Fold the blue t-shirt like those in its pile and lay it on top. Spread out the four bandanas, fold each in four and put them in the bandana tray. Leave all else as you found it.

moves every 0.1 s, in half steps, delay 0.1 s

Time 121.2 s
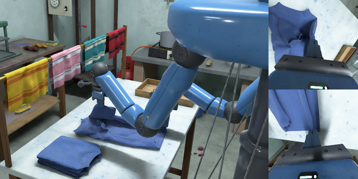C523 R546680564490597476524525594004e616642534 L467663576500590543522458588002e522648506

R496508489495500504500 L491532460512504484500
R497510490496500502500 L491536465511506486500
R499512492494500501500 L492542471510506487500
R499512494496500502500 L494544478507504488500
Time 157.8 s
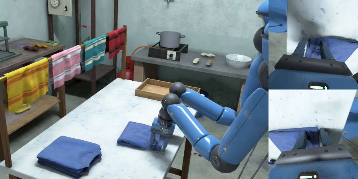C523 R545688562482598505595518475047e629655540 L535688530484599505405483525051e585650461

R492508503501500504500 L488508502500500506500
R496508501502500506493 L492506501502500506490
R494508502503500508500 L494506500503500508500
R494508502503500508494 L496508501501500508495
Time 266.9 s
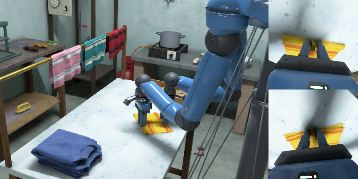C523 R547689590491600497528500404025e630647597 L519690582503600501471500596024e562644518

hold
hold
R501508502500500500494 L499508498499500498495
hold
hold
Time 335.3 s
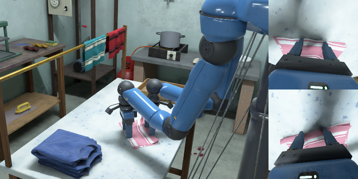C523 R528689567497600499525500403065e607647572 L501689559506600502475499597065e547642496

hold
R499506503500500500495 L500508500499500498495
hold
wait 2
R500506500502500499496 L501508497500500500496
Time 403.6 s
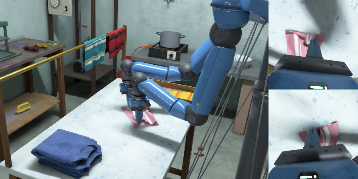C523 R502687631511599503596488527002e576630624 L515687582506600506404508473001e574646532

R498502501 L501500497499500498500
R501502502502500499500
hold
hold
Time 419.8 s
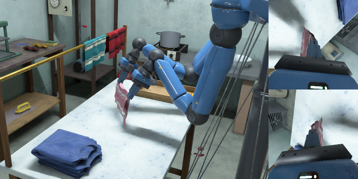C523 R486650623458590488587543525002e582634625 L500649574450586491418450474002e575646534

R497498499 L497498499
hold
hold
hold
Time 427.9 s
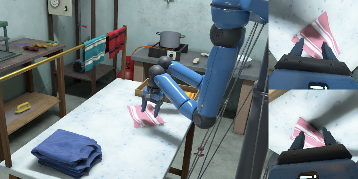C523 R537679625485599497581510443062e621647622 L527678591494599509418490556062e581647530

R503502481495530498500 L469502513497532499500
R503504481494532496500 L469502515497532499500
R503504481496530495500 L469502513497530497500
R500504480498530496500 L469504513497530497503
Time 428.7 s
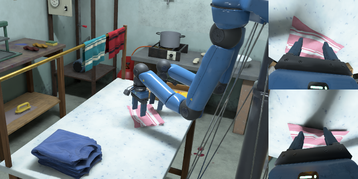C523 R537681617490599498548503413067e620647621 L514680598501600506451496587069e569644540

R502508484500526494500 L480508526496528495500
R501506487500524494500 L484508524497524497500
R502506488498518494500 L490506517499518498500
R501504491498512496500 L494504511499512498500
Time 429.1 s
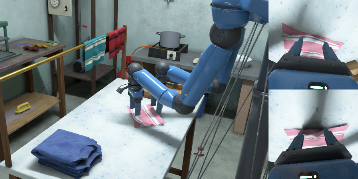C523 R538683613494600499531501405070e618647621 L510682603506600502469499595069e563641546

L496502506
L498500501500502500500
R502500499
hold
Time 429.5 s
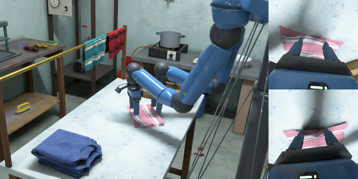C523 R538683612495600499527500404070e617647621 L509683604507600502473500596069e561640548

hold
L500498500
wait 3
L501500497500496500500
L501498493500490500500
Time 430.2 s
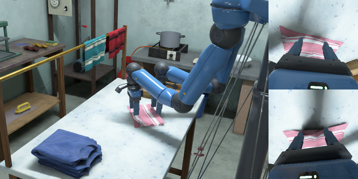C523 R538683612495600499527500404070e617647621 L509683604507600502473500596069e561640548

L504496490501484502500
L505496487501480502497
L506496482501476502500
L505496481500472500500
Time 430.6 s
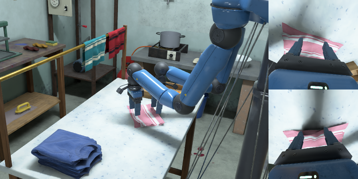C523 R538683612495600499527500404070e617647621 L510682602506600503462499593069e563641546

L505496481500472500500
L507498482501472502497
L507498482501472502500
L506498482500472500500
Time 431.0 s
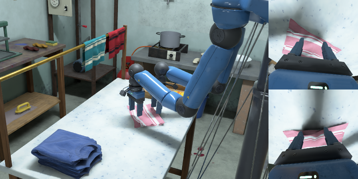C523 R538683612495600499527500404070e617647621 L511682598504600505443498582063e566643542

L506498482500472500500
L506498482498472501497
L506500482498474501500
L506498484500474500500
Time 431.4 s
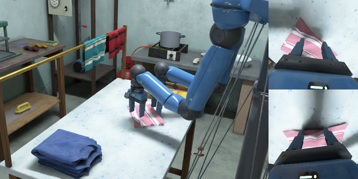C523 R538683612495600499527500404070e617647621 L512681594502600505427498568060e568644539

L506498484500472500500
L506500484500472500497
L506502484499470498500
L505500485499468498500
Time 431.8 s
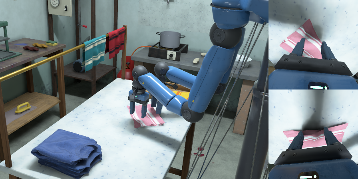C523 R538683612495600499527500404070e617647621 L514681590501600505414498551057e571645537

L506500484499466498500
L508502484497464499495
L506502484498462501500
L506502484500464500500
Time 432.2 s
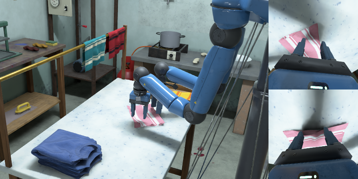C523 R538683612495600499527500404070e617647621 L515681587501600505403500526052e573645534

L507502486499466498500
L507502486499466498497
L505504487499468498500
L505506487497472499500
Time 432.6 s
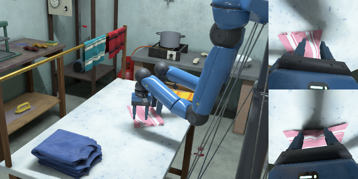C523 R538683612495600499527500404070e617647621 L517682583500600504400500499049e575646532

L504506490497478499500
L505506491499482498500
L503508492497486499500
L502510495497492499500
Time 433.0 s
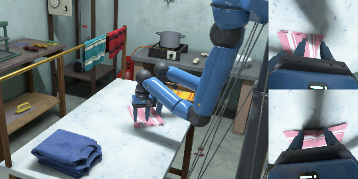C523 R538683612495600499527500404070e617647621 L518683581501600503402501480049e577646531

L503520497497498497500
L501528497497500497500
L499524498
L499516498
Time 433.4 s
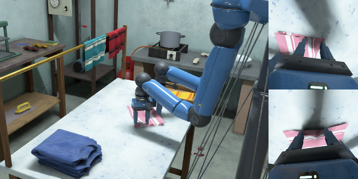C523 R538683612495600499527500404070e617647621 L518688580502600501403502477049e577646531

L502508499
L502504499500500500497
hold
hold
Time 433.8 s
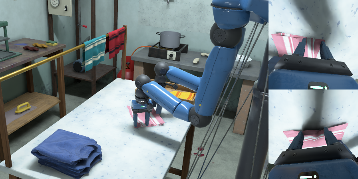C523 R538683612495600499527500404070e617647621 L518689580502600501403502477049e578647530

L502504499499500498509
hold
hold
L502504499500500500495
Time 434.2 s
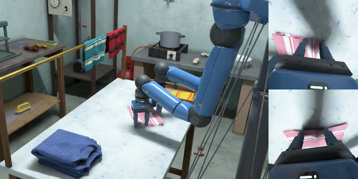C523 R538683612495600499527500404070e617647621 L518689580502600500403502476047e577647530

hold
hold
L502504499499500498493
hold
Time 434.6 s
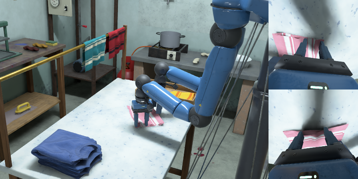C523 R538683612495600499527500404070e617647621 L518690580501600500403501476042e578647530

hold
L499504498501500497496
L497504499
L497504497500500500495
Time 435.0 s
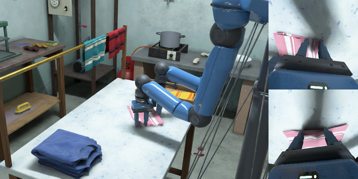C523 R538683612495600499527500404070e617647621 L518689580502600501403502476037e577647530

L495504498
L495504498499500498495
L495504498
L495504498499500498493
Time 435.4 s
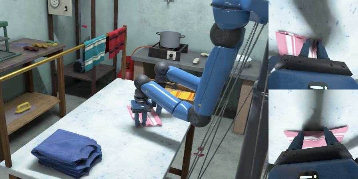C523 R538683612495600499527500404070e617647621 L517689580502600500403503476027e577646531

L495504498
L495504498
L494504496502500499500
L495504498
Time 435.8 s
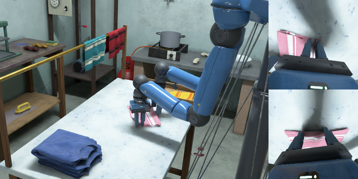C523 R538683612495600499527500404070e617647621 L516689579503600500403503476020e576646531

L497504497499500498500
L497504499499500498503
L499504498500500500503
L500504500500500500503
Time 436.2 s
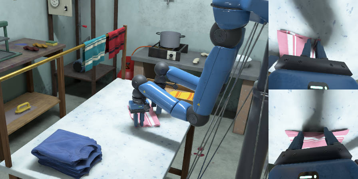C523 R538683612495600499527500404070e617647621 L515689579504600501403504476020e575646531

L500504500499500498503
L500504500499500498497
hold
hold
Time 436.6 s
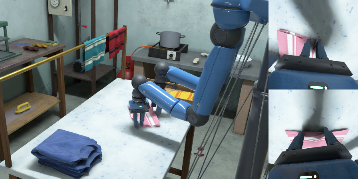C523 R538683612495600499527500404070e617647621 L515689579504600501403504476023e575646532

L502504499500502500496
L502504499
L502504499502500499503
hold
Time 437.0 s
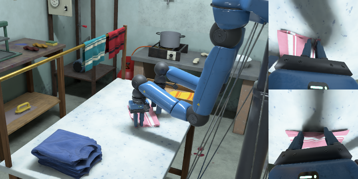C523 R538683612495600499527500404070e617647621 L515689579503600500403503477019e575646531

L502504499499500498500
hold
hold
hold
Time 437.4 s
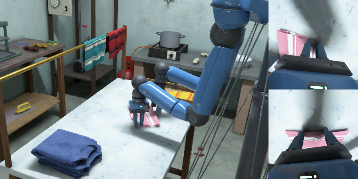C523 R538683612495600499527500404070e617647621 L515689579503600501403504476022e575646531

hold
L504504500500500500492
L507504501500500500490
L513504501
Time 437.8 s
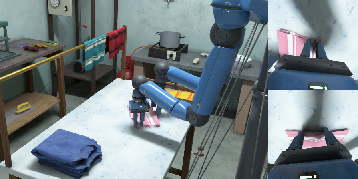C523 R538683612495600499527500404070e617647621 L515689579503600501403503476022e575646531

L519502503
L521502504
L519504505
L518504506
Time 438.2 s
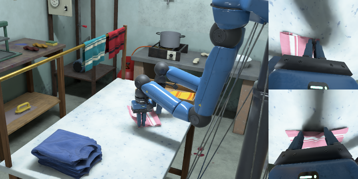C523 R538683612495600499527500404070e617647621 L518689580503600501403503476013e577647530

L517502504499500498505
L512500502
L507496501501500497511
L503488501
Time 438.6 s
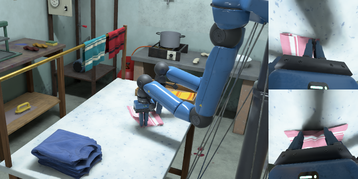C523 R538683612495600499527500404070e617647621 L521689581504600500403504476012e579647530

L500480500500500500518
L498476501
L498476501500502500500
L496484502501506502500
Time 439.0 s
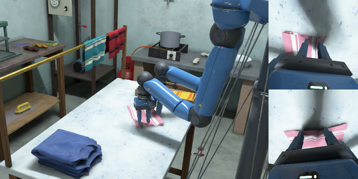C523 R538683612495600499527500404070e617647621 L521684581504600501403504477034e578647531

L497492503501510502505
L496494506503516501500
L493494509503524503504
L490494513503528503500
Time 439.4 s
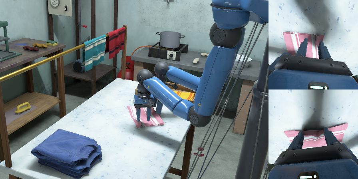C523 R538683612495600499527500404070e617647621 L520683582503600502401503487043e577646531

L490494513503532503504
L490494513503532503500
L493494514502532504504
L493494514502532504500
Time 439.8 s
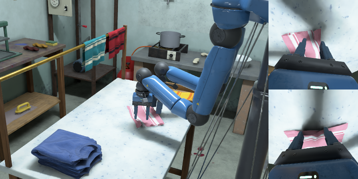C523 R538683612495600499527500404070e617647621 L518682585501600504401500514051e575646533

L491496515503532501503
L490496517503530501500
L490498517501530502503
L491500515501530502500
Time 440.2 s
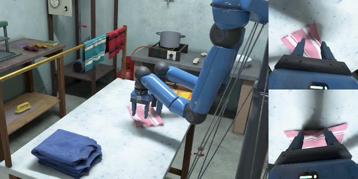C523 R538683612495600499527500404070e617647621 L516681588501600505406499535057e573645535

L491498515501530502500
L492498516500532500500
L493500518502532499505
L491500519502530499500
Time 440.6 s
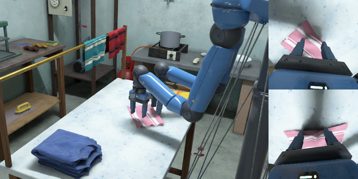C523 R538683612495600499527500404070e617647621 L514681592502600505418498557062e571645537

L491502519500530500500
L491500519500532500500
L493500518502532499504
L493502518501532497500
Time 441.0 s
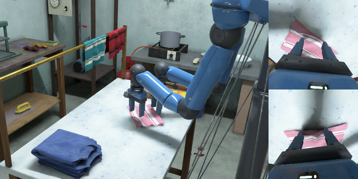C523 R538683612495600499527500404070e617647621 L512681596503600505434498575066e567643541

L491502521499532498500
L491504521499532498500
L491504521501532497503
L493504518501530497500
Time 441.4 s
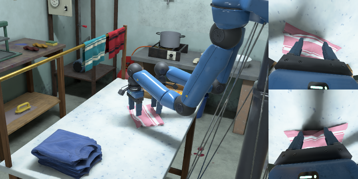C523 R538683612495600499527500404070e617647621 L510682601506600504455499589069e564641545

L494502516499526498500
L496502512500520500500
L498500510500514500500
hold
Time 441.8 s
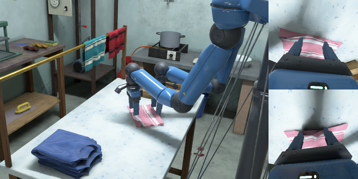C523 R538683612495600499527500404070e617647621 L509683604508600502472500596069e561640548

L498500501
hold
hold
R497502499 L500502500
R497506499500502500500 L500506500
